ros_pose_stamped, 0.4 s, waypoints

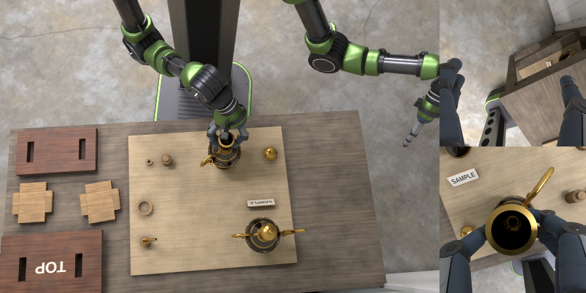R 424 109 198, 39 -5 -92, -9 -100 1, 34, tips 0 -26 146, 12 25 147, -12 25 147. L 304 700 163, 5 12 -99, 91 -42 0, 126, tips 0 75 145, 12 -74 147, -12 -74 147. Base. Camera 769 84 1388, -27 1 -96, -7 100 3
right_pose: {position: {x: 0.4241, y: 0.1092, z: 0.1976}, orientation: {x: 0.979, y: -0.042, z: 0.198, w: 0.015}}
right_gripper: {position: 0.0341}
right_thumb: {thumb_x: 0.0000, thumb_y: -0.0264, thumb_z: 0.1456}
right_index: {index_x: 0.0115, index_y: 0.0247, index_z: 0.1466}
right_middle: {middle_x: -0.0115, middle_y: 0.0249, middle_z: 0.1468}
left_pose: {position: {x: 0.3041, y: 0.7004, z: 0.1626}, orientation: {x: -0.842, y: -0.535, z: -0.055, w: 0.036}}
left_gripper: {position: 0.1261}
left_thumb: {thumb_x: 0.0000, thumb_y: 0.0752, thumb_z: 0.1454}
left_index: {index_x: 0.0115, index_y: -0.0741, index_z: 0.1465}
left_middle: {middle_x: -0.0115, middle_y: -0.0741, middle_z: 0.1465}
base: {forward: 0.0000, left: 0.0000, turn_left: 0.000}

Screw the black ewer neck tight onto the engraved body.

right_pose: {position: {x: 0.4235, y: 0.1096, z: 0.1988}, orientation: {x: 0.891, y: 0.407, z: 0.183, w: -0.082}}
right_gripper: {position: 0.0230}
right_thumb: {thumb_x: 0.0000, thumb_y: -0.0214, thumb_z: 0.1456}
right_index: {index_x: 0.0115, index_y: 0.0190, index_z: 0.1469}
right_middle: {middle_x: -0.0115, middle_y: 0.0189, middle_z: 0.1468}
left_pose: {position: {x: 0.3046, y: 0.7011, z: 0.1619}, orientation: {x: -0.842, y: -0.535, z: -0.055, w: 0.036}}
base: {forward: -0.0001, left: -0.0001, turn_left: 0.000}
